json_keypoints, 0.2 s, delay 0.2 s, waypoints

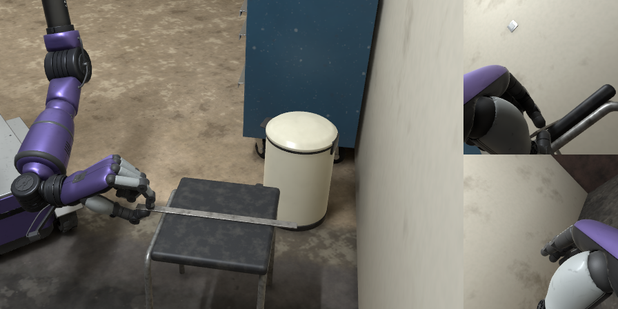R 798 -155 651, 44 89 -10, 89 -45 -7, 168, tips 26 -19 216, 37 182 218, 7 183 219, -22 184 213, -49 181 180. L 811 316 410, 52 70 -48, -35 -34 -87, 0, tips 29 -63 196, 32 -96 197, 11 -76 117, -17 -71 105, -37 -71 95. Camera 1880 -203 1369, -67 49 -55, 58 81 2
{"right": {"points": [745.7, -262.4, 663.5, 714.6, -113.3, 657.6, 882.2, -197.4, 644.4], "thumb": [26.2, -18.5, 216.2], "index": [36.9, 182.4, 218.3], "middle": [7.0, 183.2, 219.3], "ring": [-21.9, 183.9, 212.8], "little": [-49.1, 180.8, 180.0]}, "left": {"points": [748.1, 231.7, 467.9, 807.1, 312.6, 401.0, 814.1, 319.5, 418.5], "thumb": [29.2, -63.0, 195.7], "index": [31.5, -96.1, 197.1], "middle": [11.4, -76.0, 117.2], "ring": [-17.0, -71.2, 104.8], "little": [-37.1, -70.8, 94.6]}}

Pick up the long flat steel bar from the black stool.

{"right": {"points": [747.3, -263.4, 662.8, 714.9, -114.5, 657.1, 883.3, -197.1, 644.1], "thumb": [26.1, -18.5, 216.2], "index": [36.9, 182.3, 218.3], "middle": [6.9, 183.1, 219.3], "ring": [-21.9, 183.8, 212.8], "little": [-49.1, 180.7, 180.0]}, "left": {"points": [748.0, 232.0, 481.4, 806.1, 312.3, 413.0, 813.4, 319.5, 430.7], "thumb": [31.2, -79.0, 188.7], "index": [34.9, -82.1, 190.4], "middle": [11.4, -77.9, 110.6], "ring": [-18.2, -73.7, 98.5], "little": [-37.7, -72.3, 89.2]}}
